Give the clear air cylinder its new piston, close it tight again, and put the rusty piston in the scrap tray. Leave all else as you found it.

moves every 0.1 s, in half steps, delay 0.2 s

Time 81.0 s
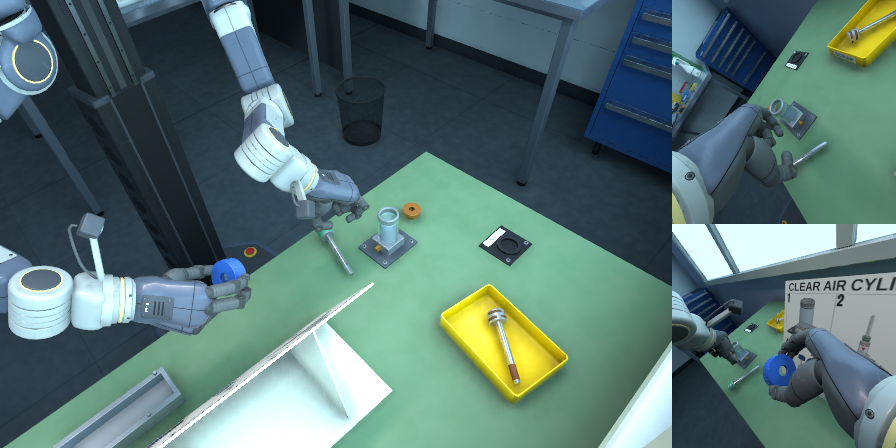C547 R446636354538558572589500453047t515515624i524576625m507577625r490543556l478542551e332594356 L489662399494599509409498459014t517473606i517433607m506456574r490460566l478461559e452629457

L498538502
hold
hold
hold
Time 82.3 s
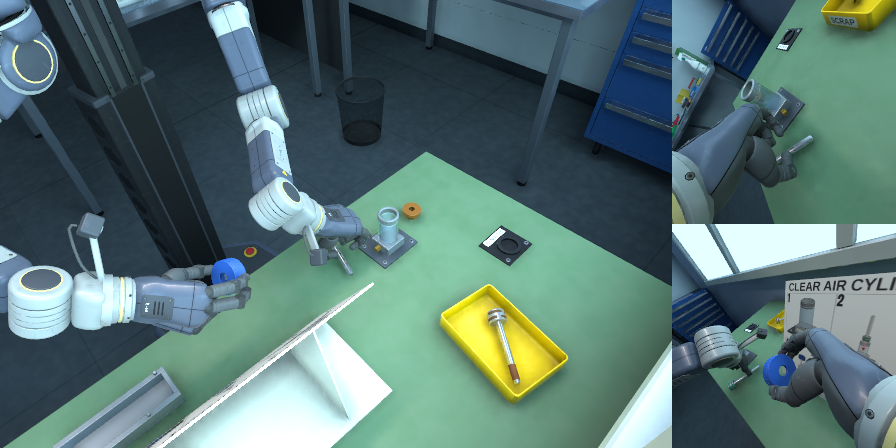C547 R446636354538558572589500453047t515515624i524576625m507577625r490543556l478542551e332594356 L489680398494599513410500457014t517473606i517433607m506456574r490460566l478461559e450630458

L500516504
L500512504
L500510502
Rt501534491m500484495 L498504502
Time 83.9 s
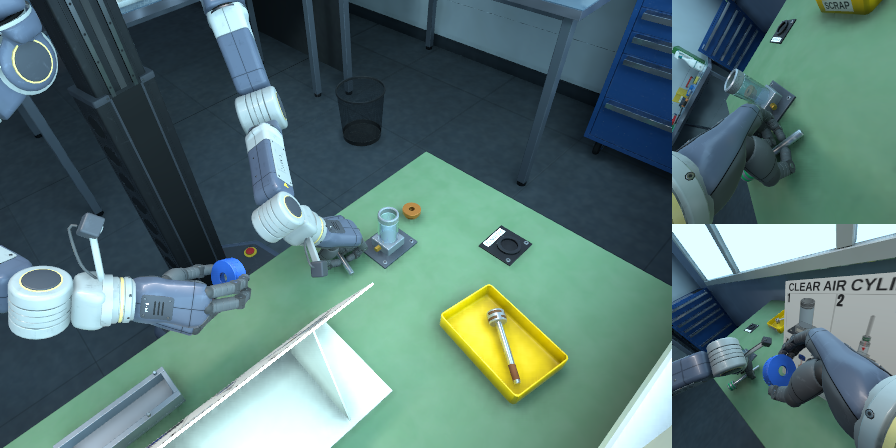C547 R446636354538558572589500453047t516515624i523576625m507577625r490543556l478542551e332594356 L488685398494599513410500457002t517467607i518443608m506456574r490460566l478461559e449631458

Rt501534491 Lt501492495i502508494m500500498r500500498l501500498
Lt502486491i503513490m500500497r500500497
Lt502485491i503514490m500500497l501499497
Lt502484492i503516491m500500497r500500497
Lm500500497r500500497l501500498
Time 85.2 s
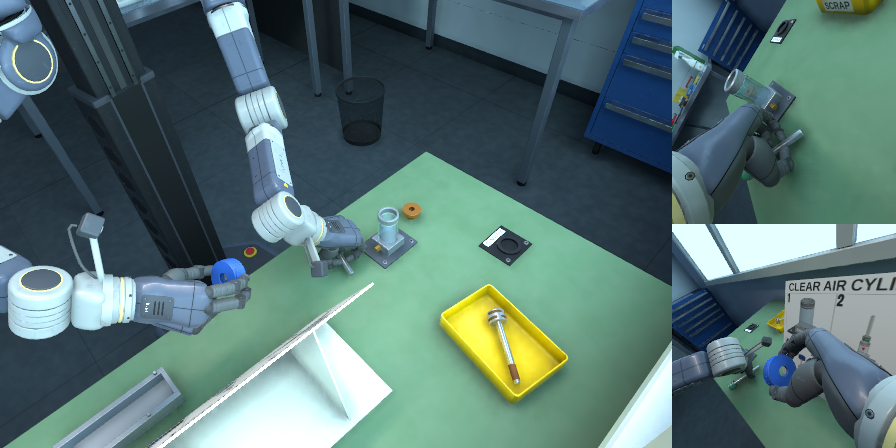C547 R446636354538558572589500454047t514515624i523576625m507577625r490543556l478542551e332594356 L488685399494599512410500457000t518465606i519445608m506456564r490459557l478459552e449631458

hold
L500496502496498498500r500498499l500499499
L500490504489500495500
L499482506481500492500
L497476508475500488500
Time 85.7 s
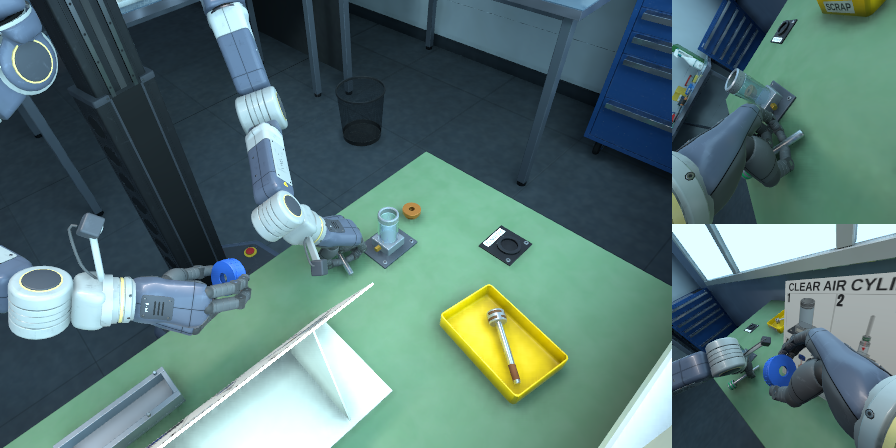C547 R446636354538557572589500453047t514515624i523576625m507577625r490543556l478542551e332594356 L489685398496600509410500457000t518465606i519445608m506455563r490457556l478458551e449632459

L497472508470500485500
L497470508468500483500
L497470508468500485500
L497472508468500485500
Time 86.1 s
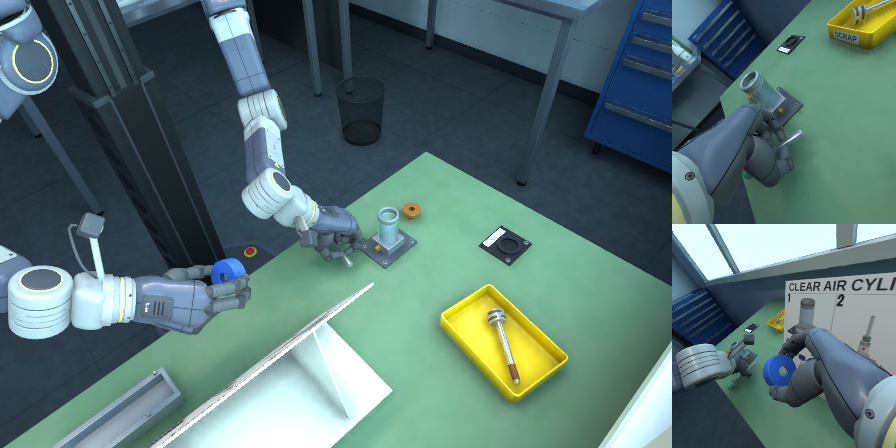C547 R446636354538557572589500454047t514515624i523576625m507577625r490543556l478542551e332594356 L488679399507599487410500457000t518465606i519445608m506455563r490457556l478458550e446640471

L497474508468500485500
L497476508468500485500
L497476508468504485500
L497476508469508487500
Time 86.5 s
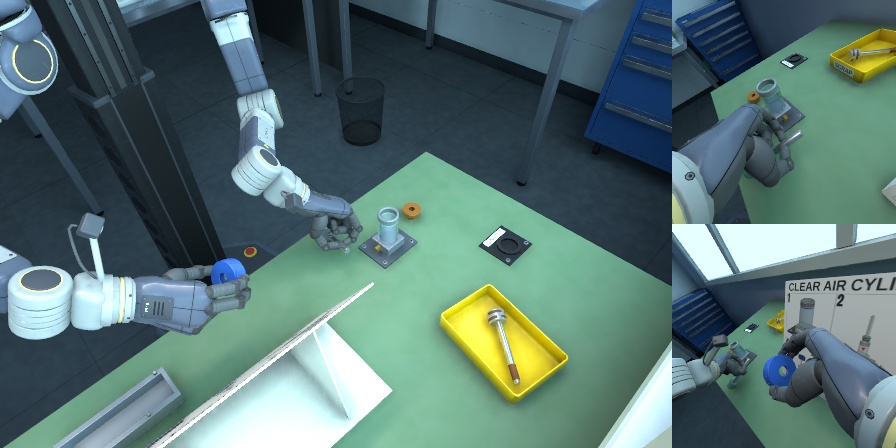C547 R446636354538557572589500454047t514515624i523576625m507577625r490543556l478542551e332594356 L488673399517591464410500457000t518465606i519445608m506455563r490457556l478458550e442646482

L499476508471514489500
L499476506473520491500
L499478506475524490500
L499478506475524492500
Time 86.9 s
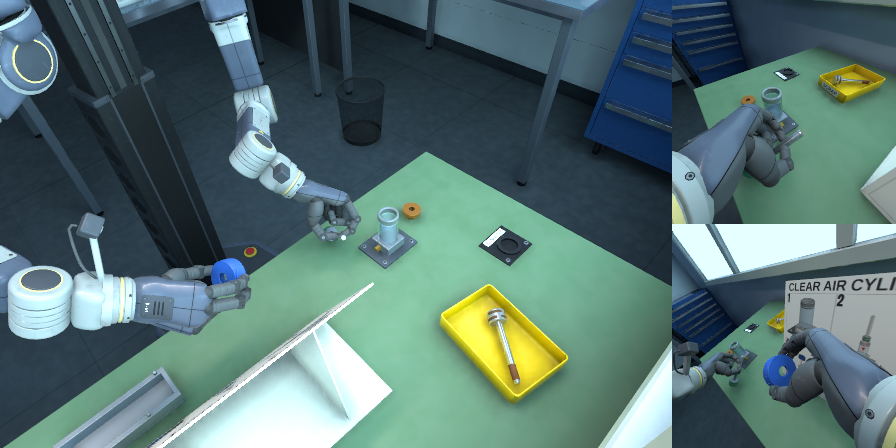C547 R446636354538557572589500454047t514515624i523576625m507577625r490543556l478542551e332594356 L488668399520579442406499467000t518465606i519445608m506455563r490457556l478458550e437649494

L499478506473524495500
L499478506473524495500
Rt504534491i499484497 L499480506473524495500
L499480506474524497500
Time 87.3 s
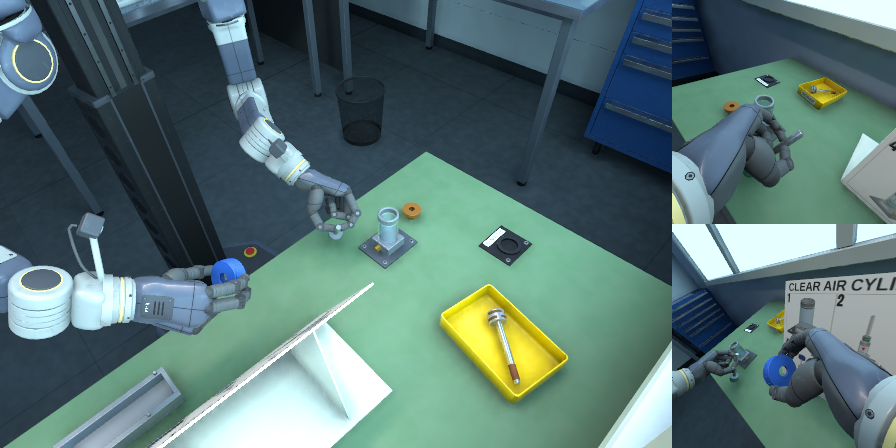C547 R446636354538557572589500454047t514515624i523576625m507577625r490543556l478542551e332594356 L487662399511565425401499485000t518465606i519445608m506455563r490457556l478458550e430650505

L501480506474524499500
L500480504474524501500
L498482504476524500500
L498482504476522500500
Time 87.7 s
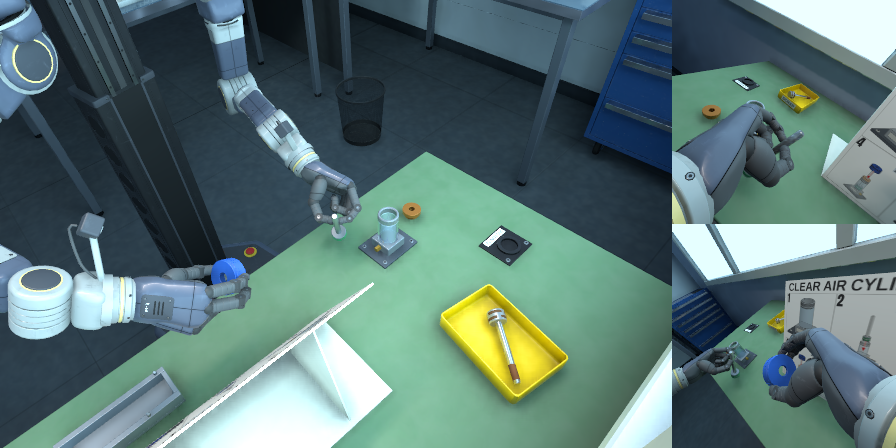C547 R446636354538557572589500454046t515515624i524576625m507577625r490543556l478542551e332594356 L487658399496549413400499504000t517465606i519445608m506455563r490457556l478458550e423650512

L498482504478522502500
L496482502480522504500
L486474497484524502500
L471464491492528499500
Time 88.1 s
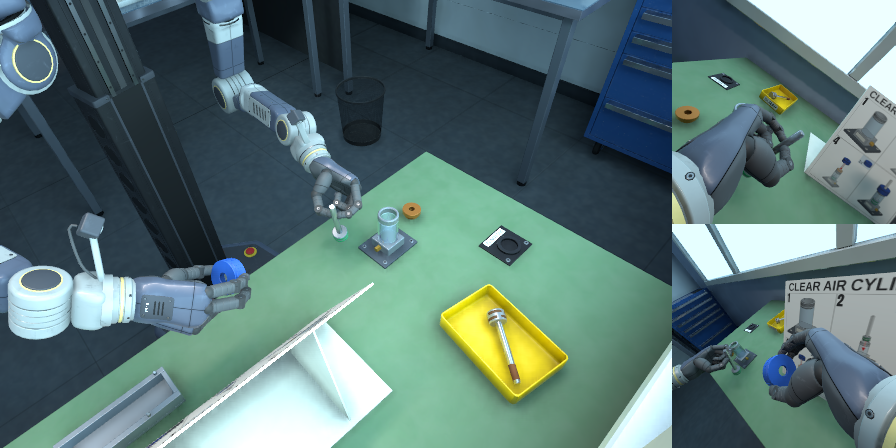C547 R446636354538558572589500453046t515515624i524576625m507577625r490543556l478542551e332594356 L486654399481534408402499520000t517465606i519445608m506455563r490457556l478458550e422649513

L460456486498530498500
L454454484504530498500
L452454485506530497500
L454454484508528495500
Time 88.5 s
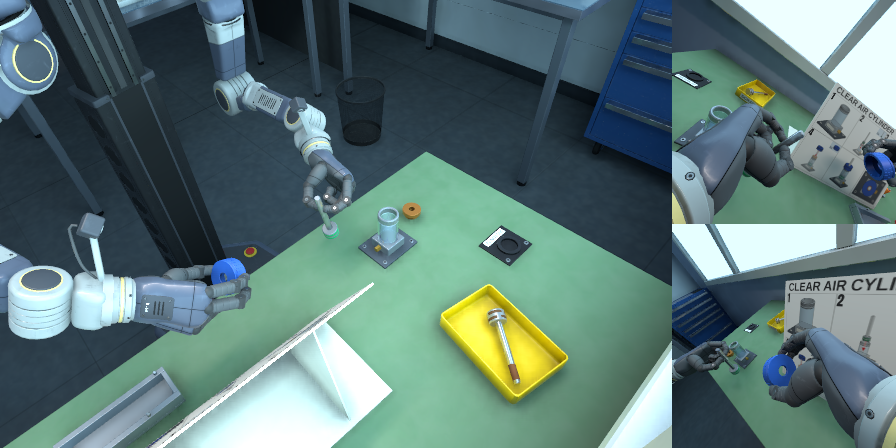C547 R446636354538558572589500454046t515515624i524576625m507577625r490543556l478542551e332594356 L478645396462532414409501541000t517465606i519445608m506455563r490457556l478458550e424650510

L456456484508528495500
L458458486508526497500
L467468489506520497500
L483484496
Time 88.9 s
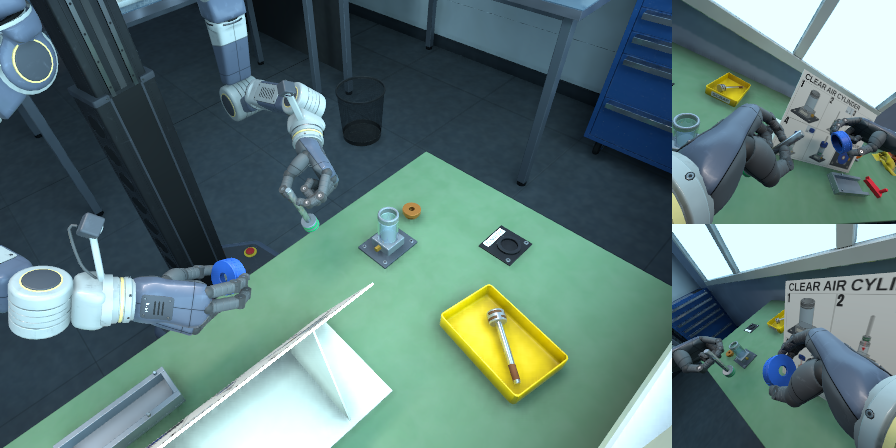C547 R446636354538558572589500453046t515515624i524576625m507577625r490543556l478542551e332594356 L467636393446538425419501559000t517465606i519445608m506455563r490457556l478458550e429650503

hold
hold
L500498504
B502505498
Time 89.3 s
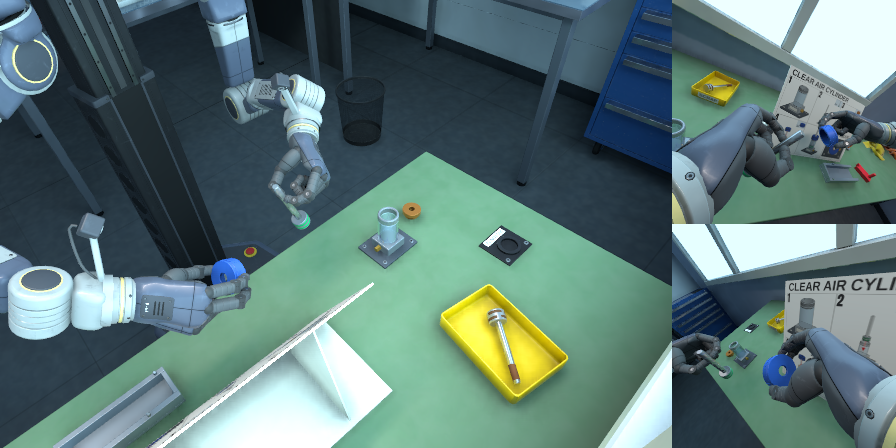C547 R446636354538558572589500454046t515515624i524576625m507577625r490543556l478542551e332594356 L465634392443540428422500562000t517465606i519445608m506455563r490457556l478458550e431650502

B507516493
B513528488
B517538484
Lt504485492i503516489 B521546480
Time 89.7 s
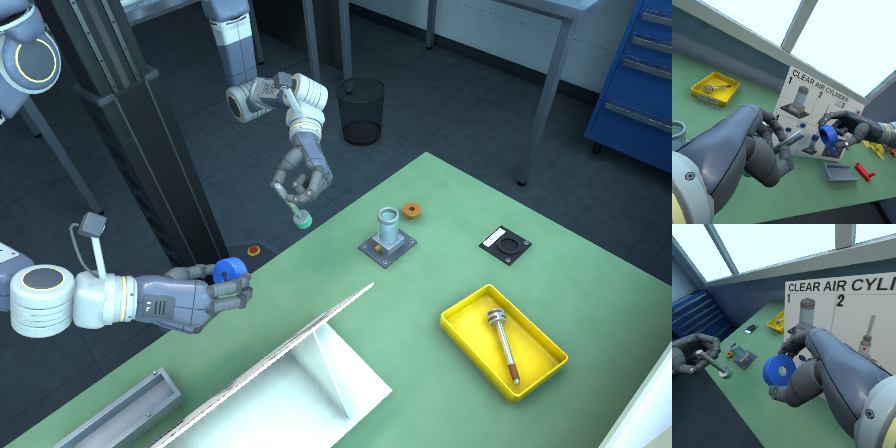C547 R449636356540557572587500452046t515515624i524576625m507577625r490543556l478542551e336594360 L468634393442540429423501564000t517465606i519445608m506455563r490457556l478458550e438650504

Rt505534491i497483496 B524552477
B526555476
B526555476
B525553476
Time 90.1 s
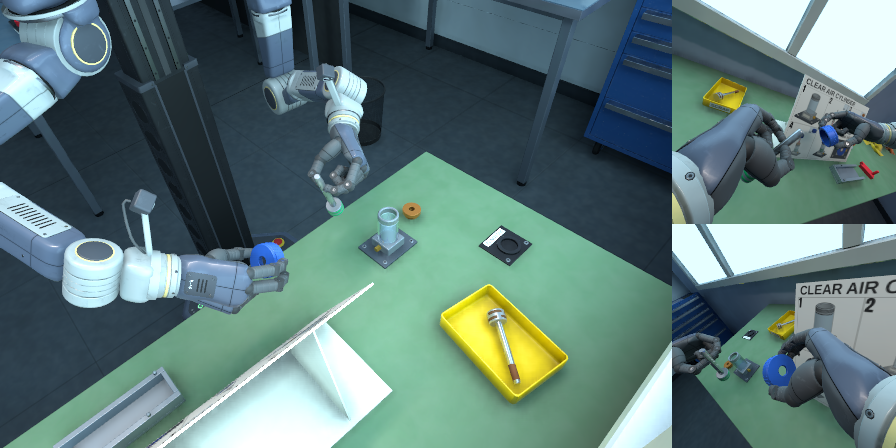C547 R464636363544558569584500446047t516515624i524576625m507577625r490543556l478542551e350594375 L486634399437539433427500569000t519465606i519445608m506455563r490457556l478458550e461650511

B523549478
B520543481
Rt502534491 B515534486
B510522490
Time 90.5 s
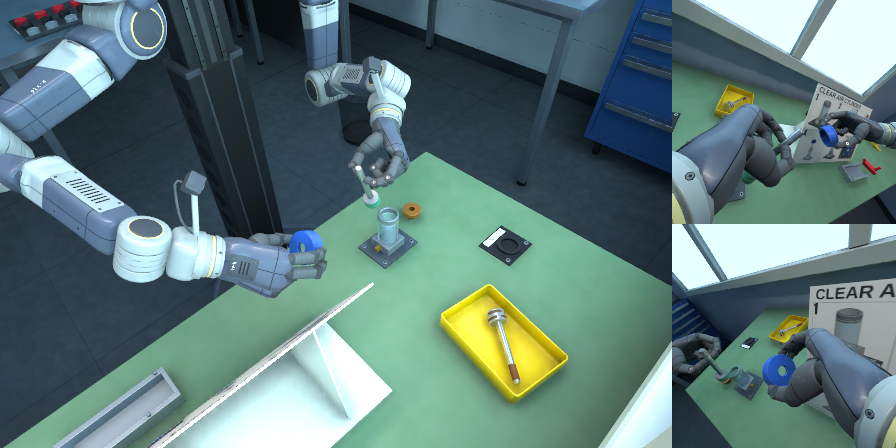C547 R478636368549558566580500440047t517515624i524576625m507576625r490543556l478542551e365594388 L503634403433539437432500573000t519465606i519445608m506455563r490457556l478458550e485650516

B505510495
hold
hold
hold
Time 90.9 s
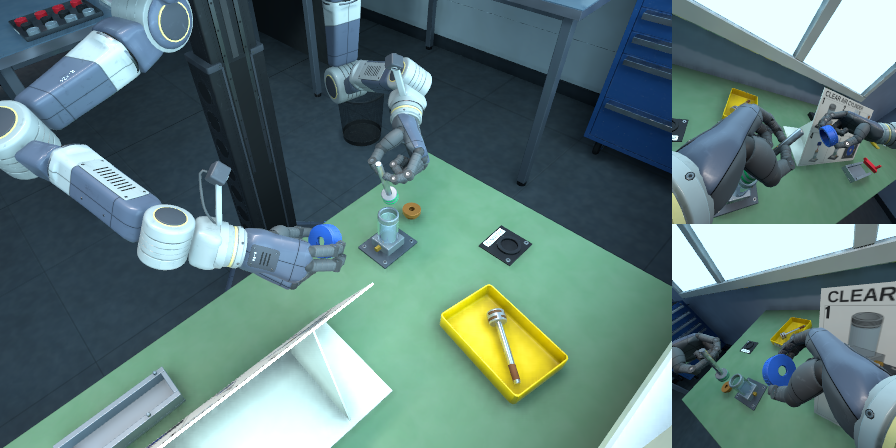C547 R482636369550558565579500439047t516515624i524576625m507577625r490543556l478542551e369594391 L507634403431539439434500575000t519465606i519445608m506455563r490457556l478458550e492650517

hold
Rt501534491
hold
hold
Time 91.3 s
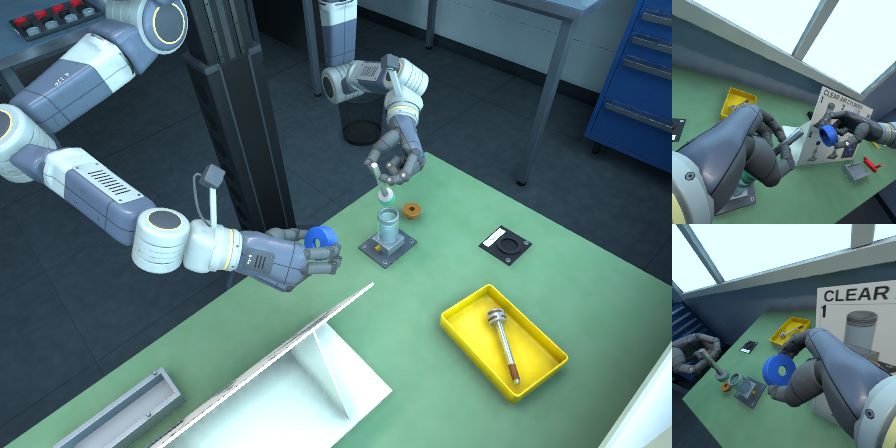C547 R482636369550558565579500439047t516515624i524576625m507577625r490543556l478542551e369594391 L507634403431539439434500575000t519465606i519445608m506455563r490457556l478458550e492650517

hold
L500504502496500496500
L502512500493500493500
L504514500491500493500
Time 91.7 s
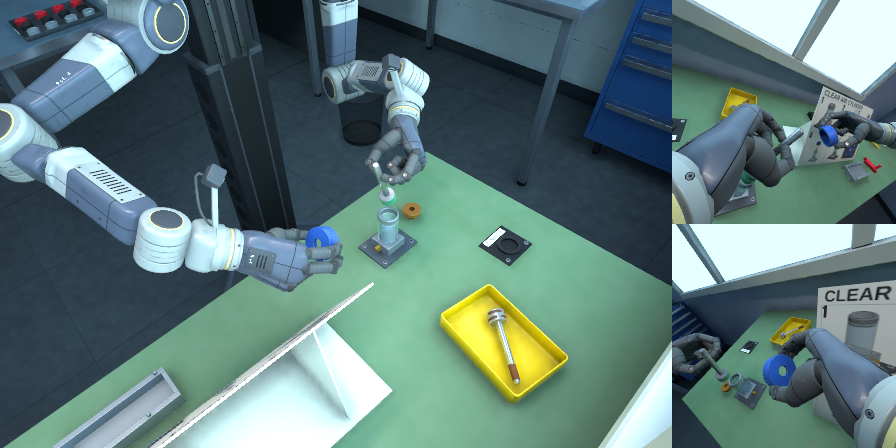C547 R482636369550557565579500439047t514515624i524576625m507577625r490543556l478542551e369594391 L507635403432539438434502575000t519465606i519445608m506455563r490457556l478458550e492650517

L502512502491500493500t501485492
L502508502
hold
hold
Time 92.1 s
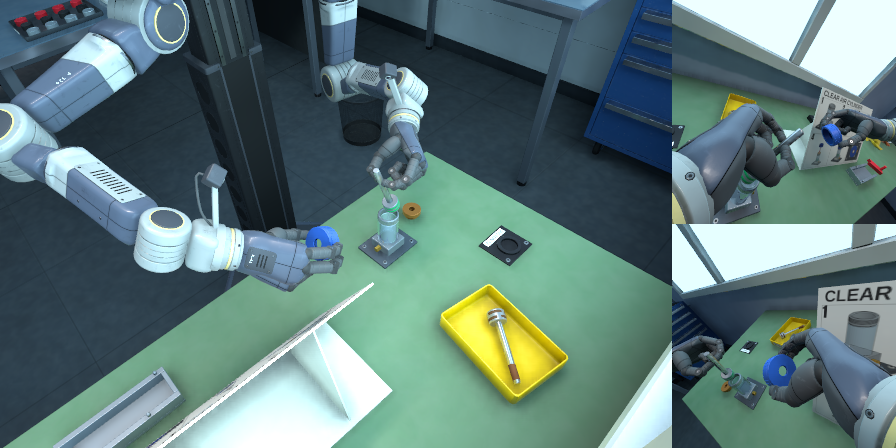C547 R482636369550558565579500439047t514515624i524576625m507577625r490543556l478542551e369594391 L507638402434539436434509574000t519465606i519445608m506455563r490457556l478458550e490650519

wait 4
L498500504
L496504504498500500500
L496506504496500504500
L496508504493500509500
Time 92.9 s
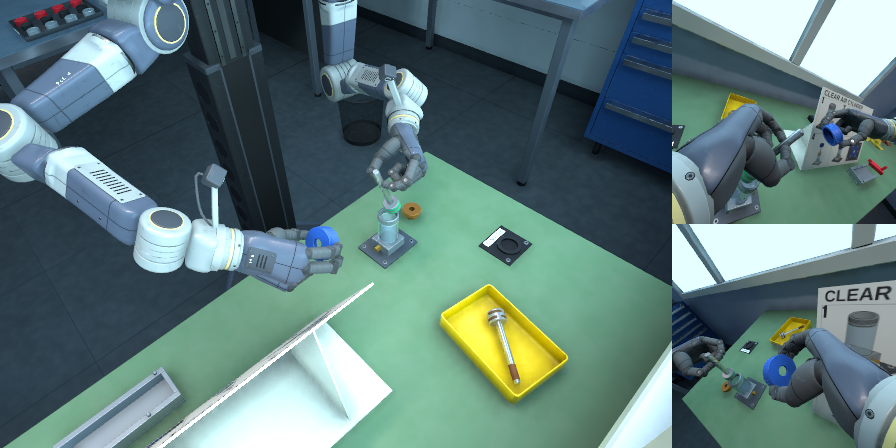C547 R482636369550558565579500439047t514515624i524576625m507577625r490543556l478542551e369594391 L507638402434539436434509574000t519465606i519445608m506455563r490457556l478458550e490650520

L503508506489500511500
L507504509487500513500
L509502509489500513500
L509502509491500511500
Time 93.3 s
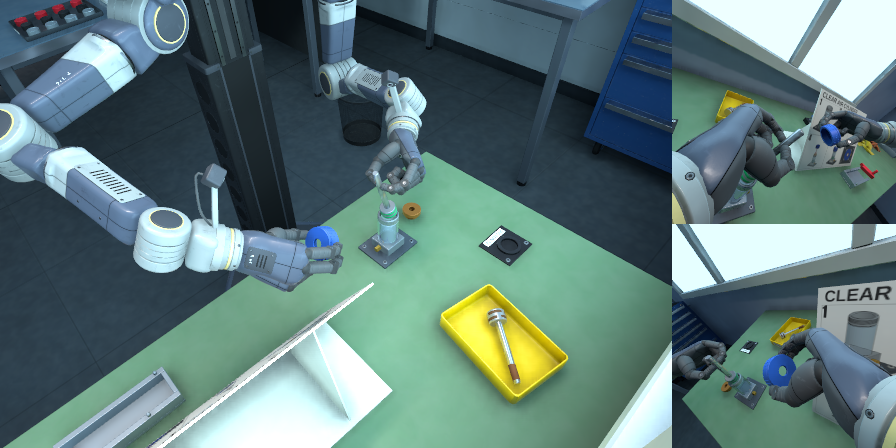C547 R482636369550558565579500439047t514515624i524576625m507577625r490543556l478542551e369594391 L507639403431529434433509574000t519465606i519445608m506455563r490457556l478458550e489650522

L507500509491500511500
L507502509491500511500
L507502509491500509500
L507502511491500509500
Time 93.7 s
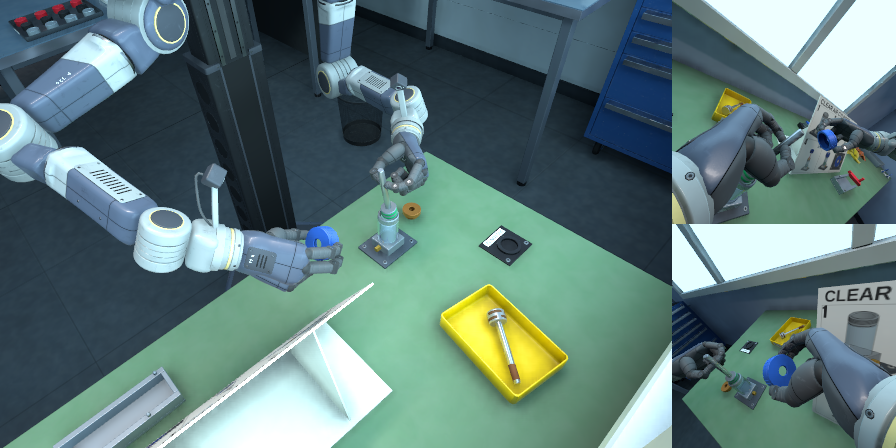C547 R482636369550558565579500439047t514515624i524576625m507577625r490543556l478542551e369594391 L509640404429518432432508573000t519465606i519445608m506455563r490457556l478458550e488650524

L507504511493500509500
L509506509493500507500
L509504507493500507500
L507506507495500507500
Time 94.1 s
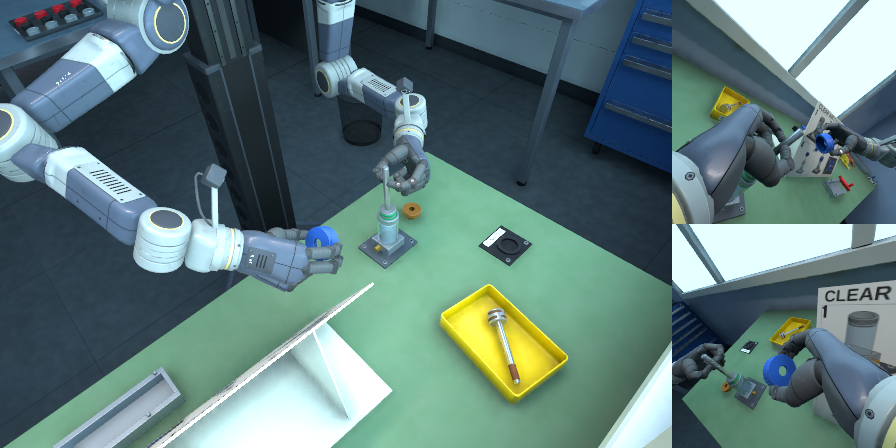C547 R482636369550558565579500439047t514515624i524576625m507577625r490543556l478542551e369594391 L510640406428509431432509573000t519465606i519445608m506455563r490457556l478458550e487650525

L505504508496500504500
hold
hold
Lt501485492i504516488
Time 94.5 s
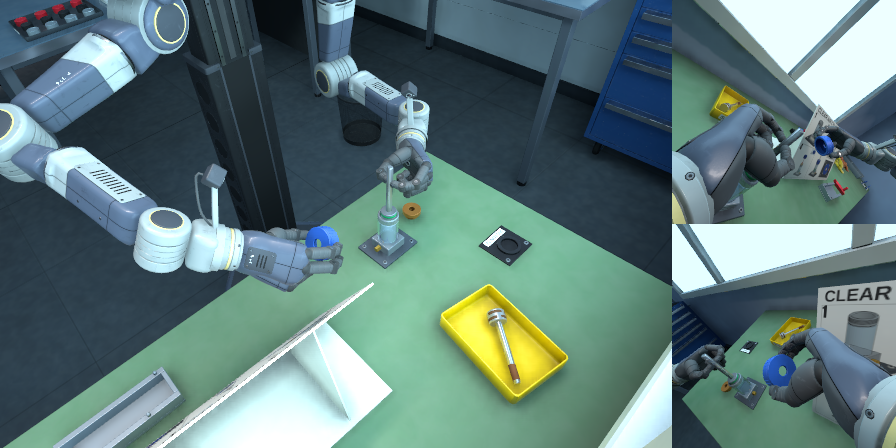C547 R482636369550558565579500439047t514515624i524576625m507577625r490543556l478542551e369594391 L511641407428505431431508572000t519465606i519445608m506455563r490457556l478458550e487650525

hold
L500504502
L500510502
L498518504
L498526504
L500534504
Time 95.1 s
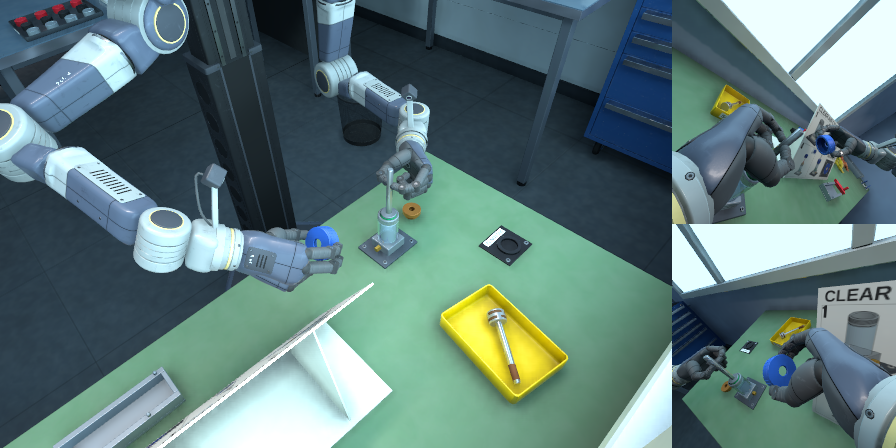C547 R482636369550558565579500439047t514515624i524576625m507577625r490543556l478542551e369594391 L511644406428505431432508572000t518465606i519445608m506455563r490457556l478458550e487650525

L500540504
L500538502
L500528502
L502520502
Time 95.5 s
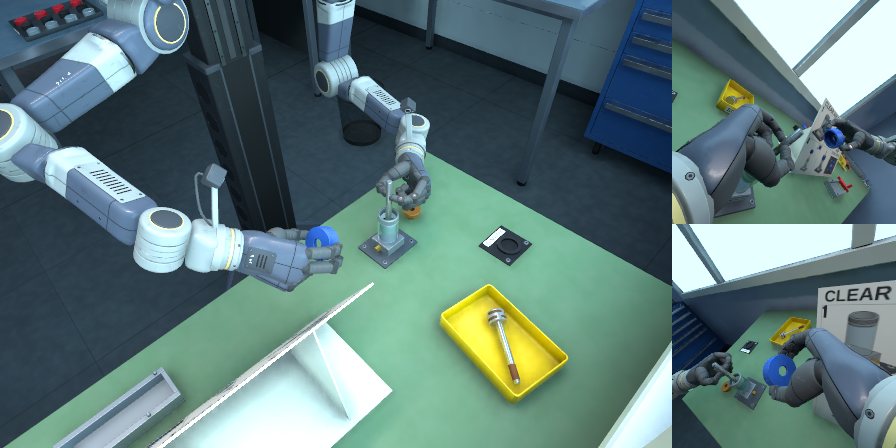C547 R482636369550558565579500439047t514515624i524576625m507577625r490543556l478542551e369594391 L511652407428505431432508572000t518465606i519445608m506455563r490457556l478458550e487650525

L502516504
L500508504
hold
hold
